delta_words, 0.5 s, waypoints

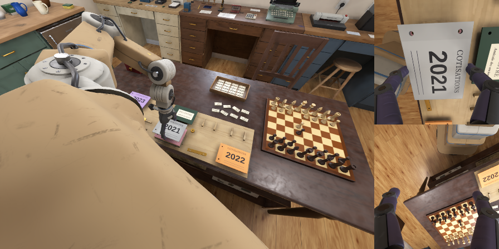R 395 283 -78, 0 100 0, -61 0 79, 126, tips 0 -74 146, 0 74 147. L -88 551 348, 0 100 0, 38 0 92, 99, tips 0 59 147, 0 -56 147. Base. Head 52 56. Camera 634, 0 83 56, 100 0 0

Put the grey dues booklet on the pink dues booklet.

R right 0 tipaway 0 L down 14 close 15t500482501i500527499 B500500500 E500500
